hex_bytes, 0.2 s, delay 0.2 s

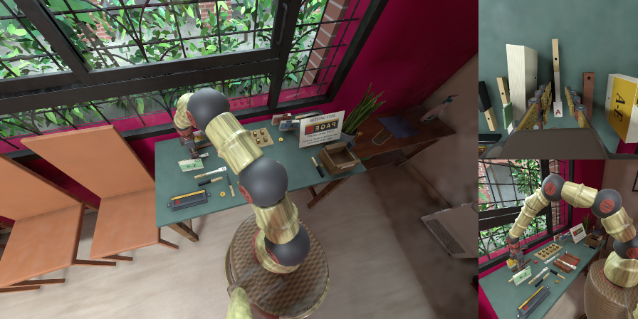R -267 864 590, 0 100 1, -34 -1 94, 32. Base. Camera 905, 0 84 54, 100 0 0

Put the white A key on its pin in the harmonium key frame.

803803832800800800C27800800800
